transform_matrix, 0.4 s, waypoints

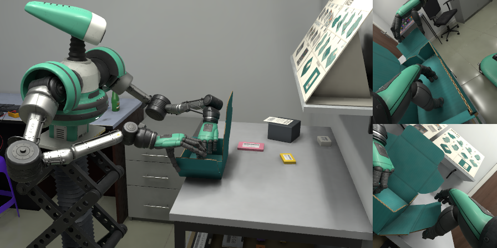R 518 -170 99, 56 14 -82, 79 21 58, 90, tips 15 -7 124, 21 99 125, 4 99 125, -12 99 122, -28 98 106. L 512 54 18, -3 -1 -100, -3 100 -1, 52, tips 15 -14 124, 24 -80 125, 6 -80 125, -10 -40 66, -21 -39 60. Base. Camera 824 -1422 636, -24 92 -30, 97 25 -1
right matrix: -0.248 0.791 0.560 0.518 0.969 0.207 0.137 -0.170 -0.007 0.576 -0.817 0.099; gripper: 0.090; thumb: 0.015 -0.007 0.124; index: 0.021 0.099 0.125; middle: 0.004 0.099 0.125; ring: -0.012 0.099 0.122; little: -0.028 0.098 0.106
left matrix: -0.999 -0.034 -0.031 0.512 -0.034 0.999 -0.006 0.054 0.031 -0.005 -1.000 0.018; gripper: 0.052; thumb: 0.015 -0.014 0.124; index: 0.024 -0.080 0.125; middle: 0.006 -0.080 0.125; ring: -0.010 -0.040 0.066; little: -0.021 -0.039 0.060
base: 0.000 0.000 0.000

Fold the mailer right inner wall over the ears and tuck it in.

right matrix: -0.332 0.818 0.470 0.522 0.943 0.292 0.158 -0.115 -0.008 0.496 -0.868 0.130; gripper: 0.087; thumb: 0.016 -0.003 0.125; middle: 0.004 0.098 0.125; ring: -0.012 0.100 0.122; little: -0.028 0.099 0.105
left matrix: -0.999 -0.031 -0.045 0.511 -0.032 0.999 0.010 0.054 0.044 0.011 -0.999 0.011; gripper: 0.055; thumb: 0.015 -0.013 0.124; middle: 0.006 -0.087 0.128
